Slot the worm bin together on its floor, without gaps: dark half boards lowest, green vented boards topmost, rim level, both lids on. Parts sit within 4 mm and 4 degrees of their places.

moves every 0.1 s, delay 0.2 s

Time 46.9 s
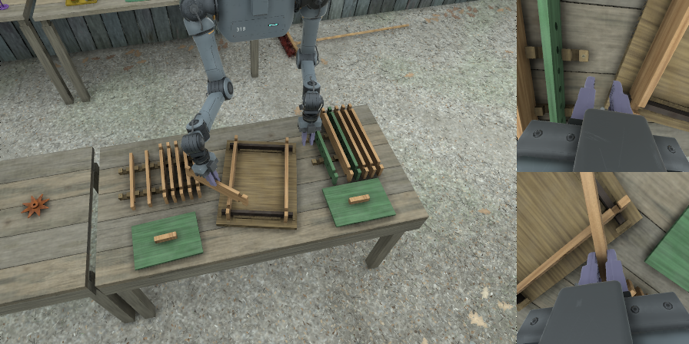C555 R461807450530594484452500412013e461769546 L562818511500598479400498492024e559779612

R548498479500485500500 L551504518505497500500
R548499479500485499500 L551504518506497500500
R546502479500485499500 L551503518506497500500
R543504480500486500500 L550503517505497500500
R532508486499489500500 L544504515505498500500
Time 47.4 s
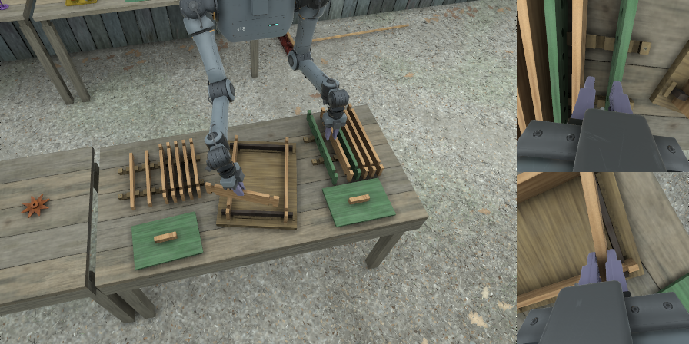C555 R488807437534594494481501402013e464758531 L591820521500599489401498486024e554779609

R520511492499493499500 L538505513504498499500
R509509496 L538508515504498499500
L540511516504498500500
R500500500500500500500 L536509513504498500500
L527506509503498500500
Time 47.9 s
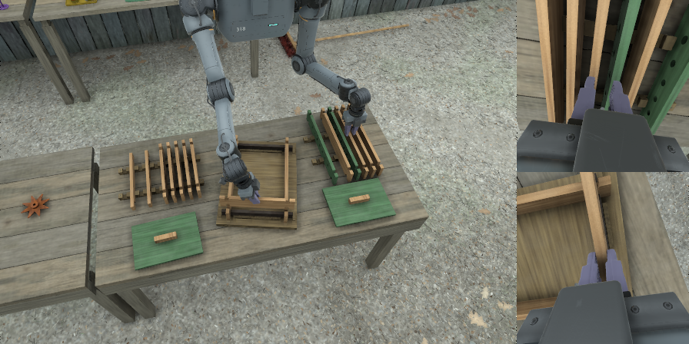C555 R498810433534594497492500400013e464751523 L614824529500600497402499483024e559780602

L514503505
L505501502
L500501500
hold
R500500499
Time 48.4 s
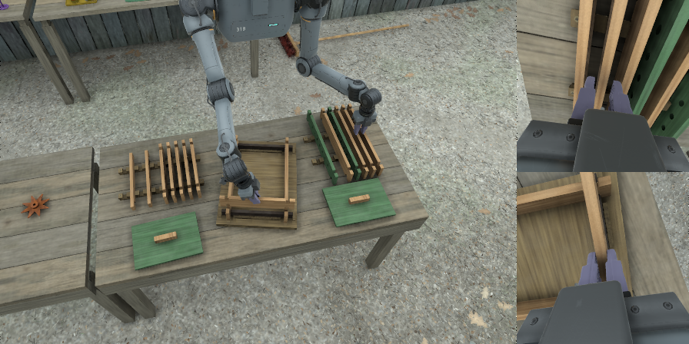C555 R498810433534594497492500400013e464751523 L621826532500600500402500481024e563779600

R500505499
R499510499
R499511500
R500510500
R500509500
R500509500
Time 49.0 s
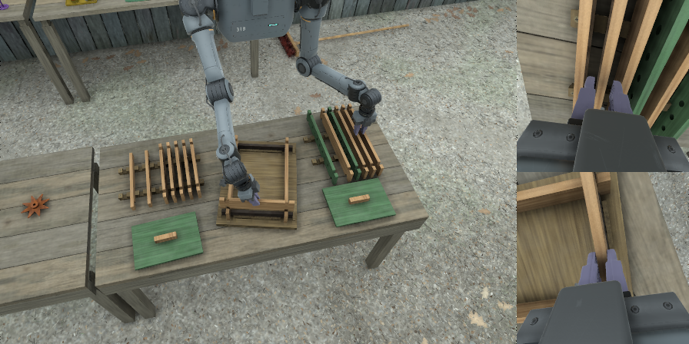C555 R497815433534594497492500400013e463750522 L621826532500600500402500481024e563779600

R500510499
R500509499
R500509500
R500509500
hold
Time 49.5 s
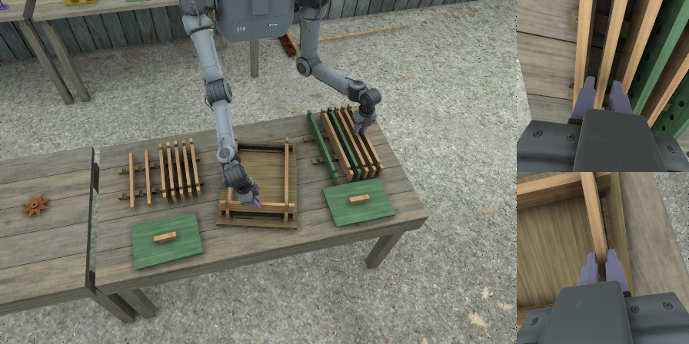C555 R498820432534594497492500400013e461749520 L621826532500600500402500481024e563779600

R499502500
hold
hold
R500502501500500500510
hold
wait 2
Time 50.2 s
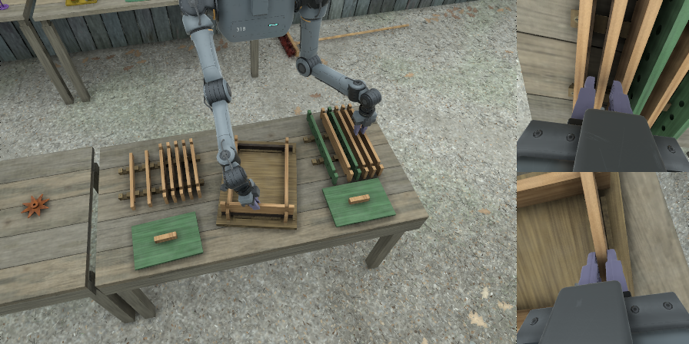C555 R498821432534594498492500400013e461748520 L621826532500600500402500481024e563779600

hold
hold
hold
R500500500
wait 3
R500497500e502498501 L500497500e502497502
R500491500e502492501 L500491500e502491502
R501484500e500484500 L500484500e500484500
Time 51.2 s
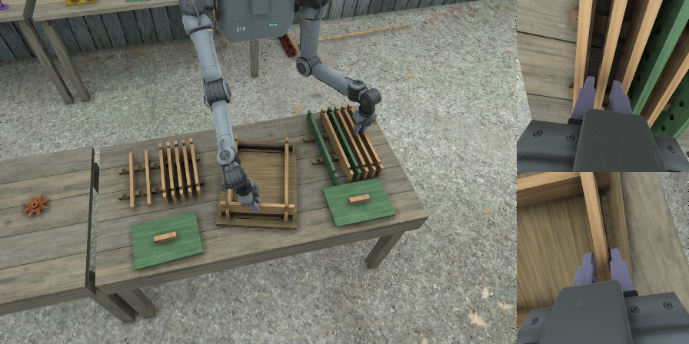C555 R497822433534594497492500400023e461748520 L621826532500600500402500481024e563779601

R500478500e500481501 L500478500e500480499
R499475500e501481502 L500475500e500479499
R500477500e501481502 L500476500e500479500
R500479500e500480500 L500479500e500480500
R500481500e499480500 L500481500e500480500
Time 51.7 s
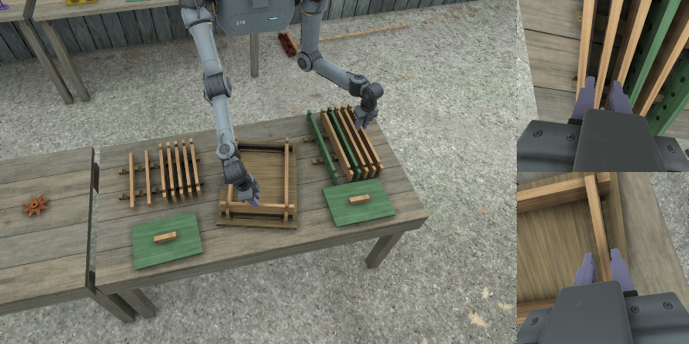C555 R497811433534594497492500400023e462738521 L621815532500600500402500481024e563769601

R499480500e500480500 L500480500e500480500
R500480500e500480500 L500480500e500480500
R501481500e500480500 L500481500e500480500
R500481500e500480500 L500481500e500480500
R500481500e500480500 L500481500e500480500
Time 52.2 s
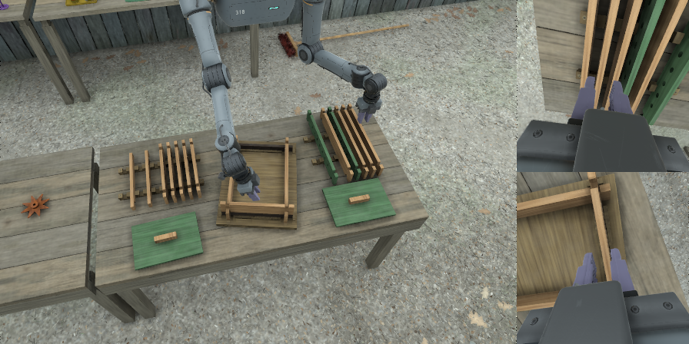C555 R498800433534594497492500400023e462727521 L621803532500600500402500481024e563758601

R500484500e499479499 L500485500e500480501
R500491500e498482498 L500491500e500484501
hold
hold
hold
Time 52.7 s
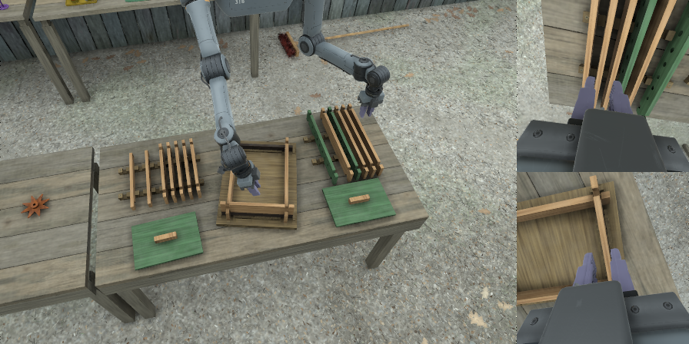C555 R498792433534594497492500400023e461718520 L621796531500600500402500481024e563749601

hold
R500499499
R496501502500501501500 L500504500
R487503507501505502500 L500513500
R475508514502509502500 L499525501
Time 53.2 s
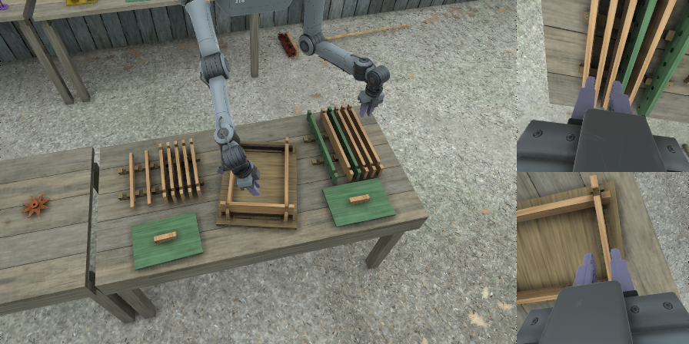C555 R497792433534594497491500400023e461719520 L621796531500600500402500481024e563749601

R464511520502514503500 L499537500
R456513524503517504500 L499545499
R455514526503517504500 L500546500
R454514525503517504500 L500540500
R454513525504517504500 L500529499
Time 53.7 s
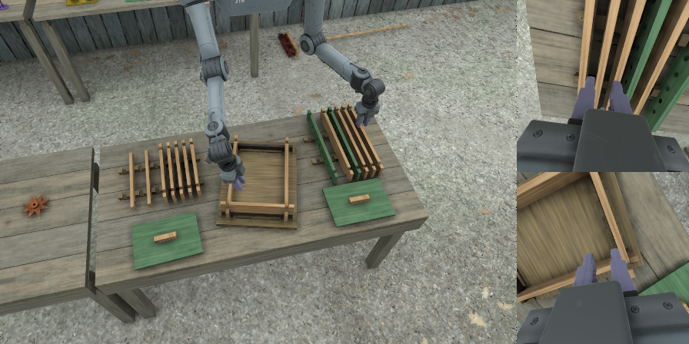C555 R477798444527596493466503406023e458735537 L621817531500600500402500481024e565749601

R454513525504518504500 L500517499
R454514525503518504500 L500507499
R453514527504517504500
R453513526504517504500
R454513525503518504500
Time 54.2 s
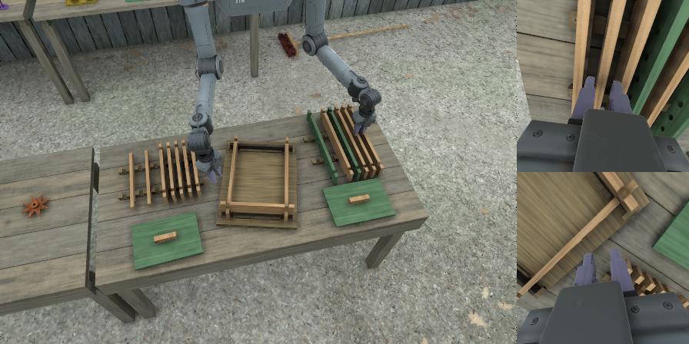C555 R452806459518598493436506423023e451744553 L621826531500600500402500481024e566749600

R454514526503518504500
R454514527504517504500
R454513526504517504500
R454513525503518504500
R455515525503517504500
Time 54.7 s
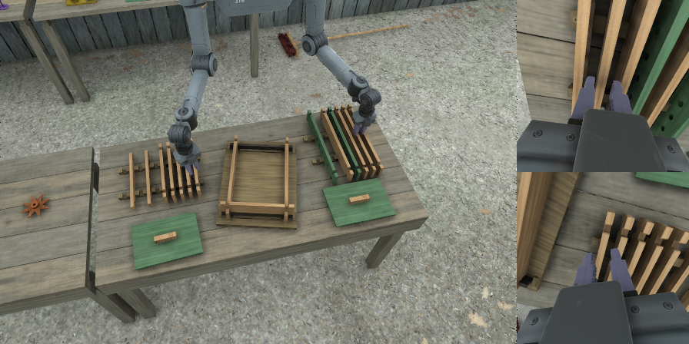C555 R427813474509599495414505449023e444748564 L621826531500600500402500481024e566749600

R457516525503516504500
R459518524503515504500
R466518520503513503500
R478518513502509502500
R489514506501504501500
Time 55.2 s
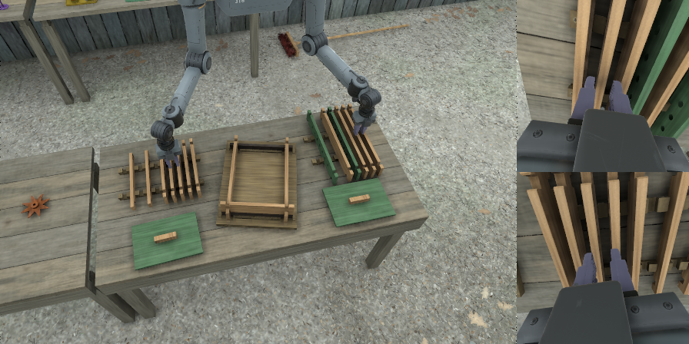C555 R405822488501600499403501477023e438749570 L621826531500600500402500481024e566749600

hold
R499501500
R500500500500500501500
hold
hold
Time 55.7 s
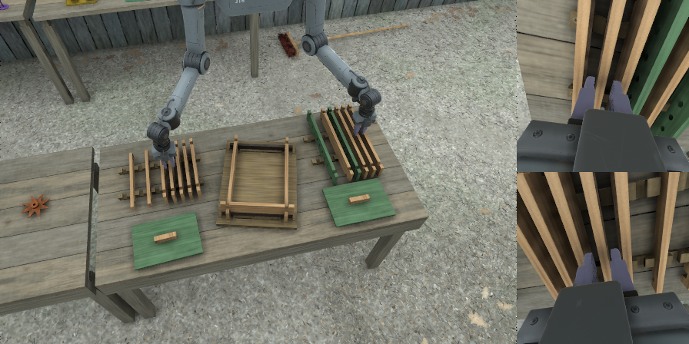C555 R402826489500600500402500481023e437749569 L621826531500600500402500481024e566749600

R500508500 L501509500
R500517500500501499500 L501518501500501499500
R500520500 L500520501
R501517500 L500517501500500500500
R500510500 L500510500
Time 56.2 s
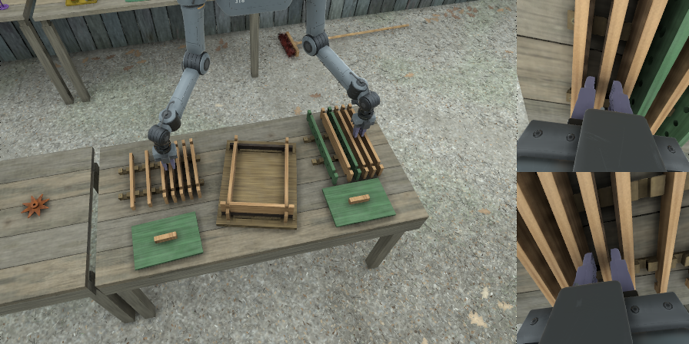C555 R402832489501600500402501481023e437748567 L621832532501600500402501482024e568749600

hold
L500500500
R500500500500500500476 L500500500500500500476
hold
hold
hold
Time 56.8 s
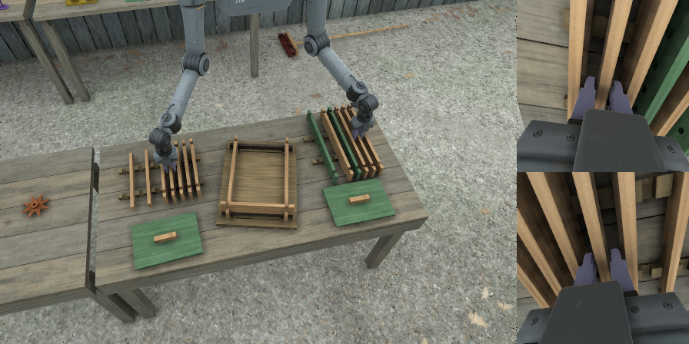C555 R402834489501600500402501481023e437748566 L621834532500600500402500481024e568749599

hold
hold
R500498500 L500499500
R500489500 L500491500
R500479500 L500482500
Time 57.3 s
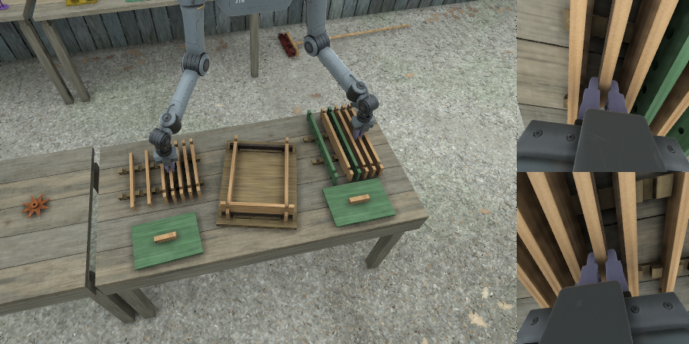C555 R402834489501600500402501481013e437748567 L621834532500600500402500481014e568749599

R501467500 L500480500
R504459501500498500500 L500482500
R509464503500496500500 L500489499
R517474505500494500500
R530482510500489500500
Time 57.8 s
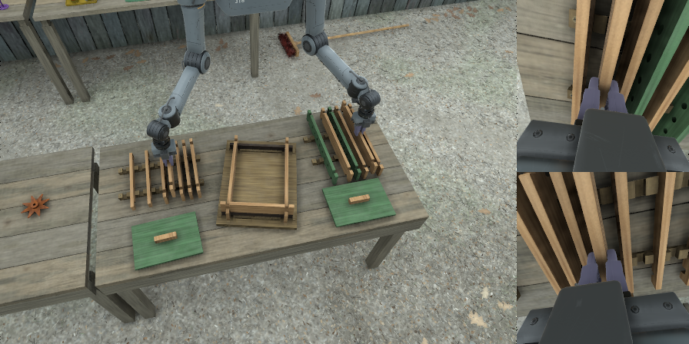C555 R403819490500600500402500480013e438749573 L621826532500600500402500481014e566749601

R541487514500485500500 L501499500
R547492517500483500500
R549495517500483500500
R549496516500482499500
R549496516500482499500
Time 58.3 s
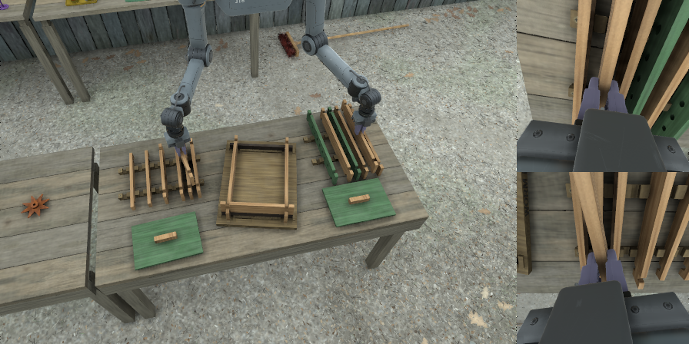C555 R423811496500600499410499456013e440750587 L621826532500600500402500481014e566749601

R549496516501482500500
R548497517501482500500
R549497517500482499500
R549498516500483499500
R549498516500483500500
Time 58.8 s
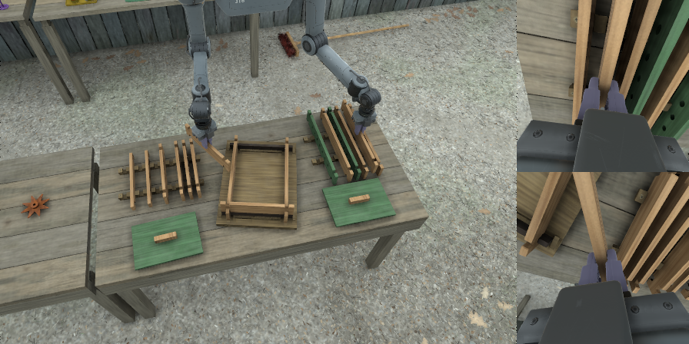C555 R450809505500600500430500428013e438749595 L621826531500600500402500481014e566749601

R549498516500482500500
R548498516500482499500
R549498516500482499500
R549498516500483500500
R547500516500483500500
